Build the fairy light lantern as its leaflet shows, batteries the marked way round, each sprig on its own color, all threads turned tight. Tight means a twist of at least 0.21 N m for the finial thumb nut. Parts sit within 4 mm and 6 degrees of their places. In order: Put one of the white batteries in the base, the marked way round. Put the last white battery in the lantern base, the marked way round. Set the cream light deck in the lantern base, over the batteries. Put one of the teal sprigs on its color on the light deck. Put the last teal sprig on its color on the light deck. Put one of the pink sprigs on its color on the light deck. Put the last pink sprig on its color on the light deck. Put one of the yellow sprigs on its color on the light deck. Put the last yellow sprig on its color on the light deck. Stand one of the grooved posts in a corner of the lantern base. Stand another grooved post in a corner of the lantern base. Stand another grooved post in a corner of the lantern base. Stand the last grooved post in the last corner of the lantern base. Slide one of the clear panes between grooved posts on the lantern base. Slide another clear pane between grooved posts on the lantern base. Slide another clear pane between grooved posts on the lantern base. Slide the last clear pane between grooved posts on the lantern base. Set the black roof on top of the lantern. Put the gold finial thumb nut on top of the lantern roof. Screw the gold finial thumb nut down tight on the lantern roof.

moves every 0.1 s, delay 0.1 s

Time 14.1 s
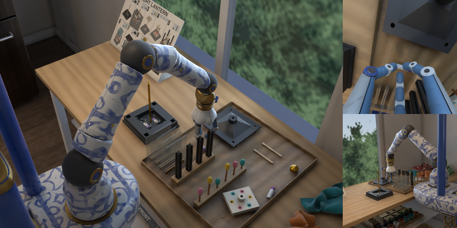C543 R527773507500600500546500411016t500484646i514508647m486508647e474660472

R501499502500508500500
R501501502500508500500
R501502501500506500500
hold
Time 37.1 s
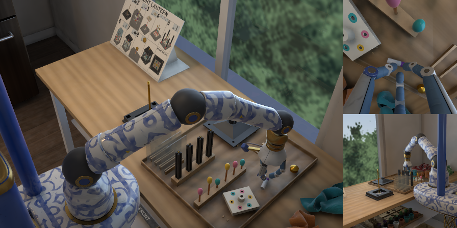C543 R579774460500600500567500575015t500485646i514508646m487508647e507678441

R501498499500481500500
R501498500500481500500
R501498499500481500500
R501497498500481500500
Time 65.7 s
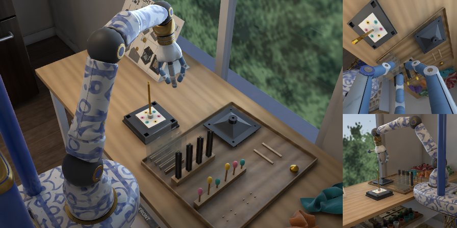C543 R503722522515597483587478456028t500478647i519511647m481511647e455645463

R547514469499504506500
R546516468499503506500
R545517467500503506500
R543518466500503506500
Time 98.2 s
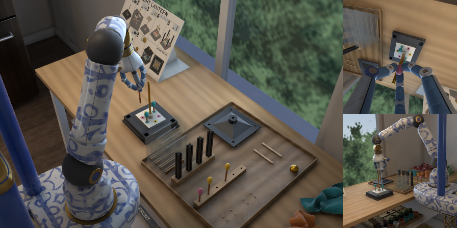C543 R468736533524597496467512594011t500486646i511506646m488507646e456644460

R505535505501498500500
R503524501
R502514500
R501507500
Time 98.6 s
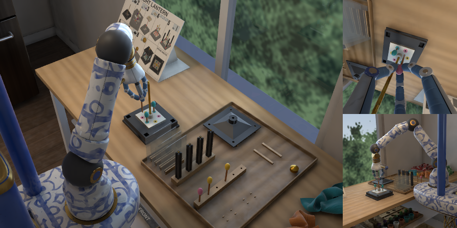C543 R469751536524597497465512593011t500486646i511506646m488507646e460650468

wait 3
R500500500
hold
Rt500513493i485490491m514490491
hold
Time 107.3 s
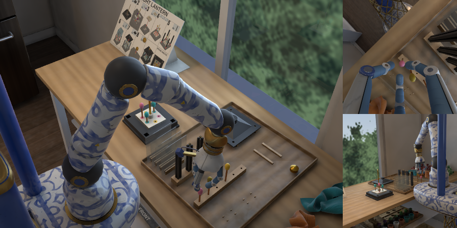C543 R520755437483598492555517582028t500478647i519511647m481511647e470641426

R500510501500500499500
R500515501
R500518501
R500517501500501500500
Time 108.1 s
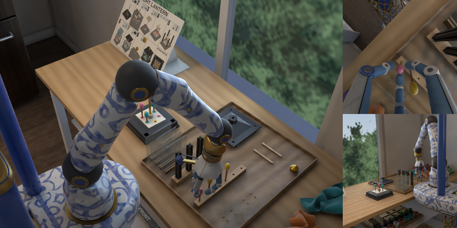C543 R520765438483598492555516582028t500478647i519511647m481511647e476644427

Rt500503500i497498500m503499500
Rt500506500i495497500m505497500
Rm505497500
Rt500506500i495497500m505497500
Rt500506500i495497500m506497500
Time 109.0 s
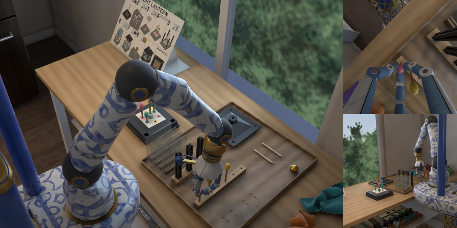C543 R520764437484598492555516582013t500486648i513508648m487507648e476644427

Rt500513493i483490489m517490489
Rt500513493
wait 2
R500495500
R500489500
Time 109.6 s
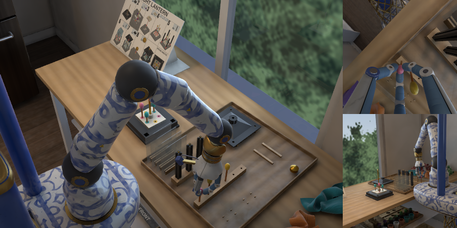C543 R520764438484598492555516582011t500487647i512507647m488506647e476644427

R500483500
R500479501
R500472505500501500500
R499466511500503500500
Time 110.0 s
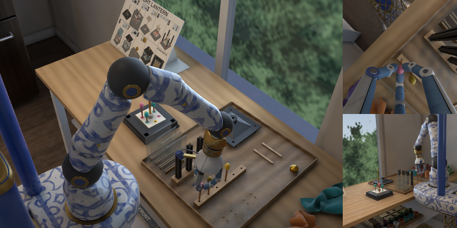C543 R520755438484598492556516581011t500487646i512507647m488506647e470641427

R499461519500504501500
R500458526500505501500
R500458533500506501500
R499461537500507500500
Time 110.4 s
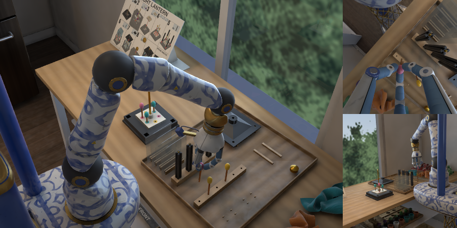C543 R520740447484598493561516578011t500487646i512507647m488506647e464639428

R499464539500507500500
R498466541501508501500
R497469544501508501500
R497472546501507501500
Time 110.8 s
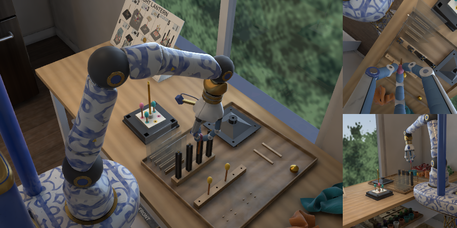C543 R519725463483598495569516571011t500487646i512507647m488506647e461638431

R495476548501507501500
R493480550500507501500
R491484551500507501500
R489487551501506500500
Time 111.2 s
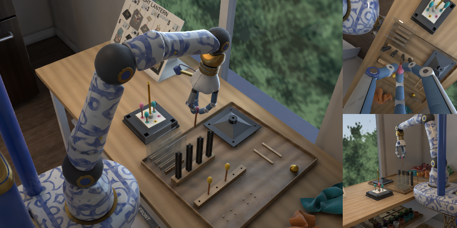C543 R517714486482598497576516562011t500487646i512507647m488506647e465640438

R486490551501504500500
R484491550
R483492549501501500500
R482492547501501500500
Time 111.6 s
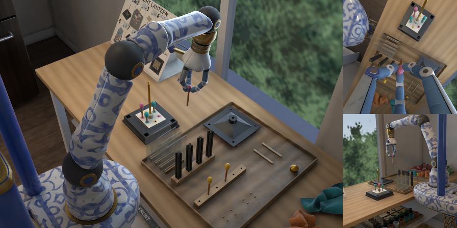C543 R511710508482598498579516560011t500487646i512507647m488506647e469644448

R483492541
R487493533
R491495522
R495498514
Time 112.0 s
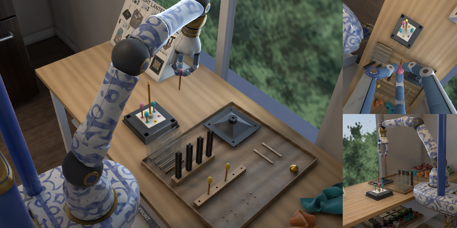C543 R505707522482598498579516559011t500487646i512507647m488506647e471648456

R498499506
R499500502
hold
hold
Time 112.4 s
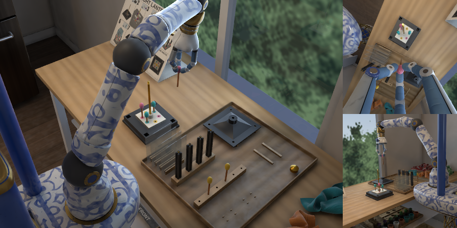C543 R505707524482598499579515559011t500487646i512507647m488506647e471649457

hold
B499506500
B496515500
B494525500
B492532500
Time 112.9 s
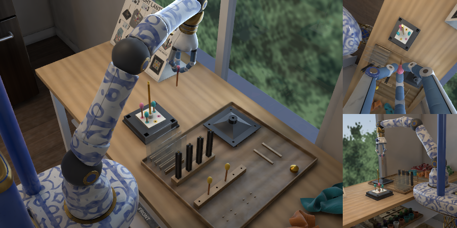C543 R502707526482598499579516559011t500487646i512507647m488506647e467649461

B491535500
B492533500
B493528500
B495519500
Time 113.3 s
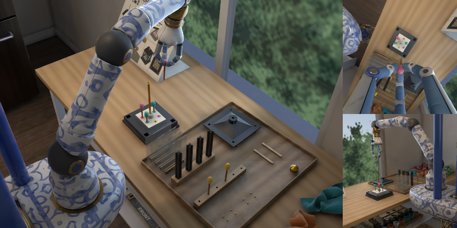C543 R491707535482598499579515559011t500487646i512507647m488506647e458649468

hold
hold
hold
hold
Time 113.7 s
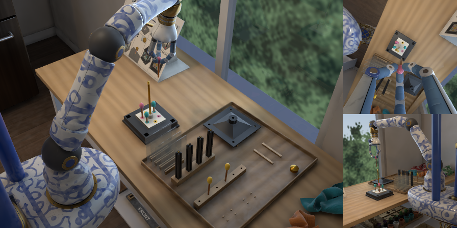C543 R488707537482598499579515559011t500487646i512507647m488506647e454649471

hold
hold
hold
hold
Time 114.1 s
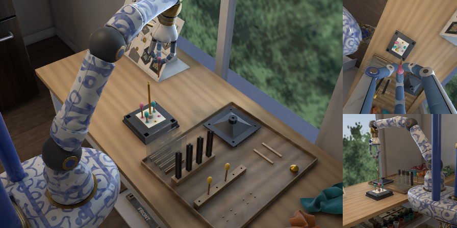C543 R488707538482598499579515559011t500487646i512507647m488506647e454649471

R500505500
R500511500
R500522500
R499533500
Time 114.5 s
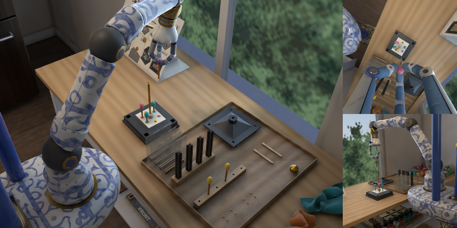C543 R488710538482598498579516559011t500487646i512507647m488506647e454649471

R498544499
R497551499
R497555499
R497554499
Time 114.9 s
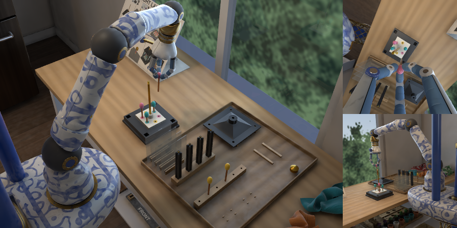C543 R487727537482598498579516559011t500487646i512507647m488506647e456650471

R498547500
R498538500
R499527500
R500516500
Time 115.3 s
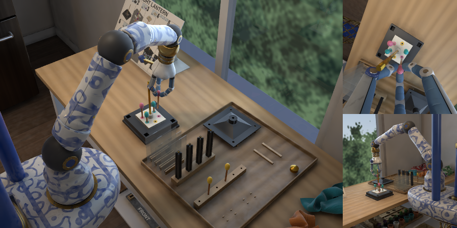C543 R486749537482598498579516559011t500487646i512507647m488506647e460654475

R500507500500500500500
Rm517491489
R500500500
hold
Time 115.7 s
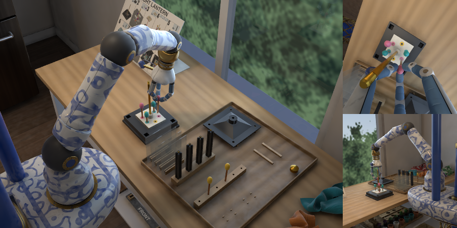C543 R486752537481598498579516559011t500487646i512507647m488507647e461655475

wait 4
R499500500
hold
hold
hold
R501502499
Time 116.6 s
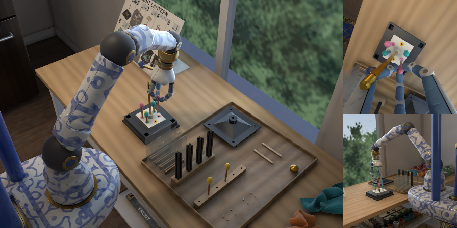C543 R486752538482598498579516559011t500487646i512507647m488507647e461655475

R502505498
R503508498
R503509498
R501508499
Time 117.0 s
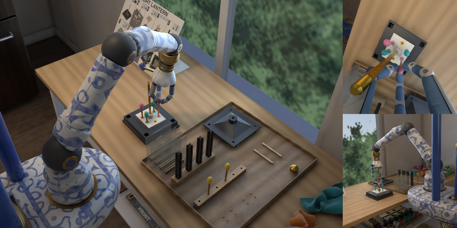C543 R487754537481598498579516559011t500487646i512507647m488507647e461656476

R500507500
hold
hold
hold
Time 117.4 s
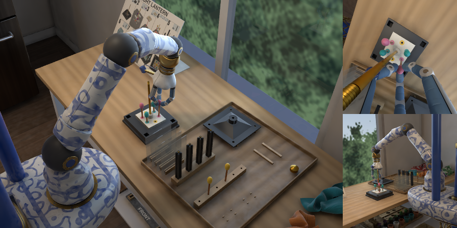C543 R487757537481598498579516559011t500487646i512507647m488507647e462657476

R498502500t500511494i486492491m515492490
R497504500t500509495i488493493m513494492
R498505500t500507496i490494494m511495494
R499504499t500506497i491495495m510495495
R499503499t500505498i492495496m509496496
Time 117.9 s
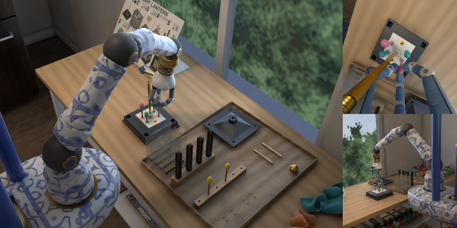C543 R486759537482598498579516559012t500487646i513507646m488507646e462657477

Ri492496497m508496497
Ri493496497m507496497
Rt500505498i493497497
Rt500504498i495497497m505497497
Rt500501499i498499499m502499499
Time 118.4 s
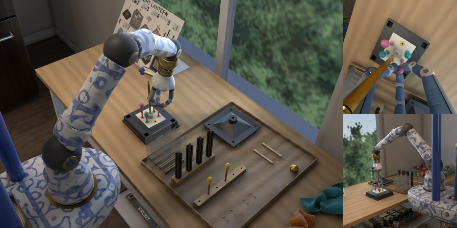C543 R486759537482598498579516559014t500486647i513507647m487507647e462657477

Rt500499500i501500500m500501500
Rt500499500i501501500m499501500
Rt500498500i502501500m498501500
Rt500498500i502501500m498501500
Rt500498500m498501500
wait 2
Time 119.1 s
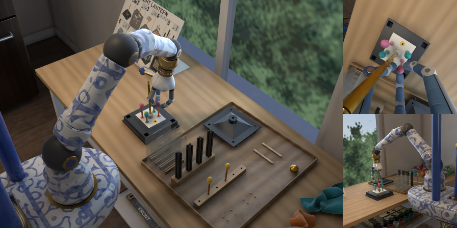C543 R486759537482598498579516559020t500482647i516509647m485509647e462657477

Ri499500500
Rt500498500i501501500m498501500
Rt500497500i502502500m497502500
Rt500497500
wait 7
R500495500
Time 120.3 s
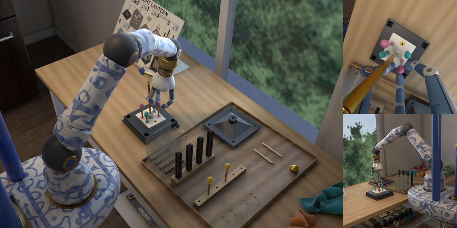C543 R486759537482598498579516559026t500479647i518510647m482511647e462657477

R500490500t500499500i501501500m499500500
R500487500
R501487499
R506488495
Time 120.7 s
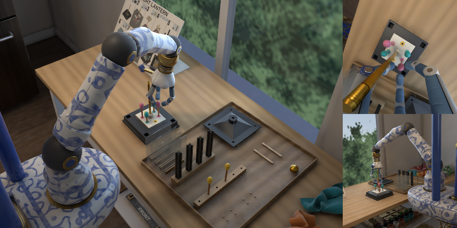C543 R486755537482598498579516559027t500478647i519511647m481511647e461656476

R512487488
R520485480
R526482473
R530481466
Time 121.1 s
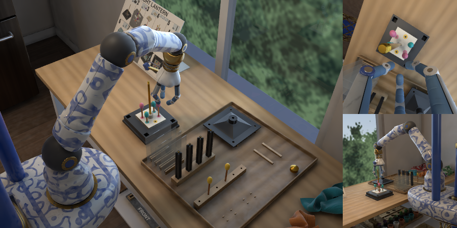C543 R492749530482598498579516559028t500478647i519511647m481511647e461654472

R531481462
R532483460500498499500
R532484459500497498500
R532486458499495497500
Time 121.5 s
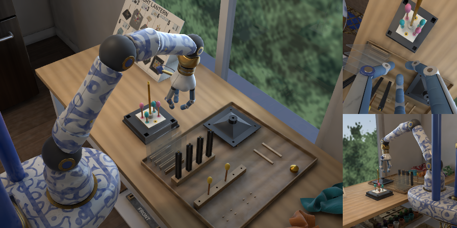C543 R506741512483599499578514561028t500478647i519511647m481511647e462649461

R531488457499494496500
R531491457499493495500e502496480
R531494456499492495500
R531497455499491495500
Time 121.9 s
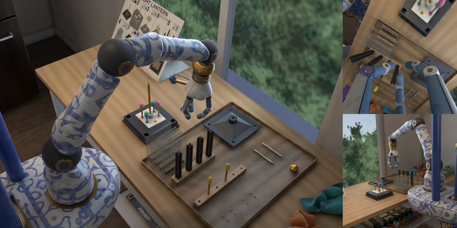C543 R518737496488599497573511568028t500478647i519511647m481511647e462648455

R530500456499491494500
R530504456499491494500
R529508456499492494500
R529514457498492495500
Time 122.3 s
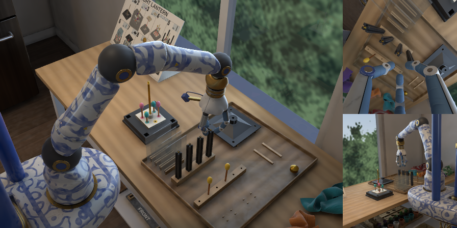C543 R530738477496600495564506577028t500478647i519511647m481511647e463647448

R526518460498493495500
R522521467499494496500
R517521475499496497500
R510517485
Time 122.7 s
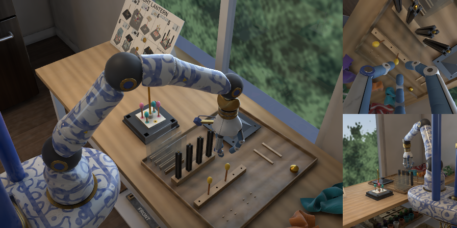C543 R541745461502600493557504582028t500478647i519511647m481511647e468650443

R505512493
R502506498
R501502499
hold
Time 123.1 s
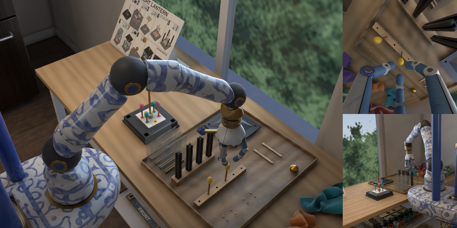C543 R543750458503600492556504583028t500478647i519511647m481511647e471652442

hold
hold
R500505501
R500510500500500499500
R500515500
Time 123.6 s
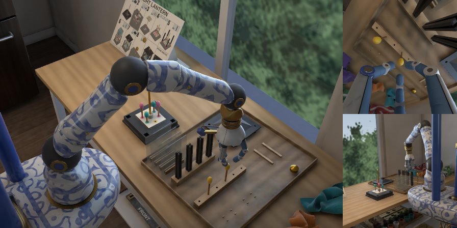C543 R543752458504600492556504583028t500478647i519511647m481511647e471653442

R500517500
R500517500499501500500
R500513499
R500507500
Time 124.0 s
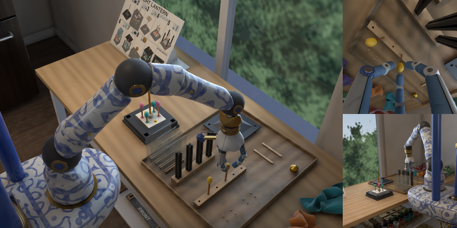C543 R543759458504600491557505582028t500478647i519511647m481511647e474655443

hold
hold
Rt500503500i497498500m503498500
Rt500506500i495497500m505497500
hold
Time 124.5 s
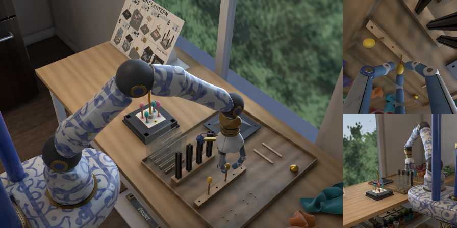C543 R543759458504600491557505582025t500480647i518511647m482510647e474655443

Rt500506500i495497500m505497500
Rt500506500i495497500m505497500
Rt500506500i495497500m505497500
Rt500503499i496497498m504498498
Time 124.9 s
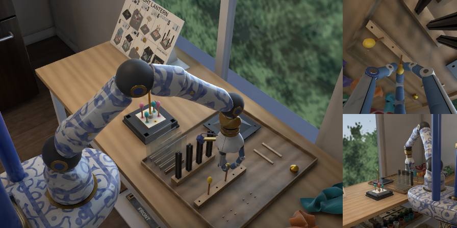C543 R543759458504600491557505582014t500486648i513508648m487507648e474655443

Rt500507495i490494493m511494493
Rt500512493i484490489m516491489
Rt500513493i483490489m517490489
Rm516491490
hold
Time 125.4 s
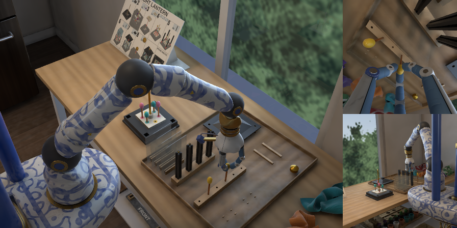C543 R543759458504600491557505582011t500487646i512507647m488506646e474655443

hold
R500495500
R500489500
R500485500
R500484500
